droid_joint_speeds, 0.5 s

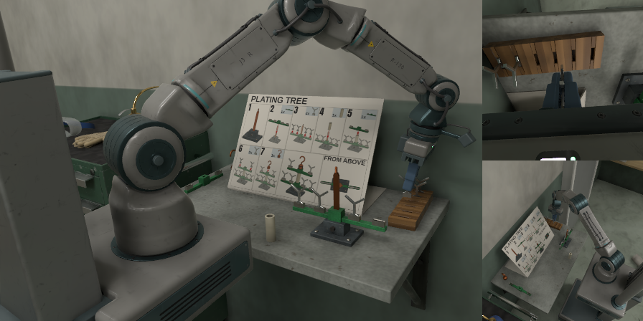R joints 21 54 -19 76 28 63 39, 586 -281 84, -2 21 -98, -100 -4 1, 4. Torso joints 586. Base. Camera -352 -545 477, 73 60 -32, 61 -79 -8

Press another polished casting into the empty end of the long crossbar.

[0.10, -0.57, -0.08, 0.92, -0.03, -0.30, -0.31, 1.00, -0.002, 0.000, 0.000, 0.000]
